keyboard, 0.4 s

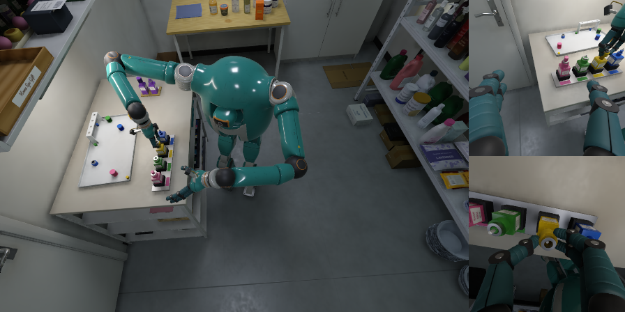R -443 901 640, 1 100 -1, -30 1 96, 20, tips 0 -19 145, 12 18 146, -12 19 146. L -273 811 372, -87 47 14, 20 7 98, 126, tips 0 75 146, 12 -74 147, -12 -74 147. Base. Camera 1874, -4 85 52, 100 5 0

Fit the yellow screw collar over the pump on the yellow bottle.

R> f3 x15
